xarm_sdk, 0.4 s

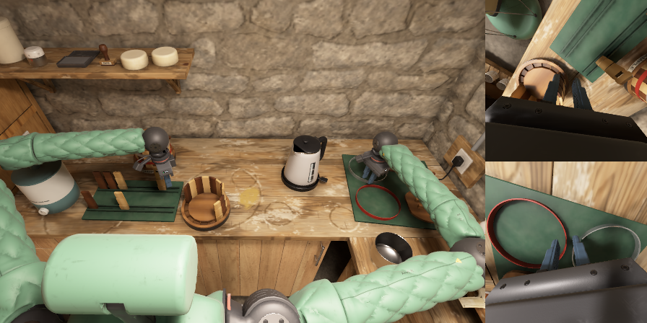R 681 -775 982, 0 0 -100, 95 31 0, 26. L 618 78 1087, 0 0 -100, 93 38 0, 25. Base. Camera -91 -176 1873, 71 -4 -70, -5 -100 0
right.set_servo_cartesian([680.8, -774.9, 981.9, -180.0, 0.2, 108.2])
right.set_gripper_position(201)
left.set_servo_cartesian([617.9, 78.1, 1086.5, -179.7, 0.1, 112.1])
left.set_gripper_position(196)
base.move(0.0, 0.0, 0.0)

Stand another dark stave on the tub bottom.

right.set_servo_cartesian([680.5, -774.4, 982.5, -180.0, 0.2, 108.2])
left.set_servo_cartesian([667.7, 196.0, 1086.4, -179.9, -0.1, 101.5])
base.move(-0.1, 0.0, 0.0)
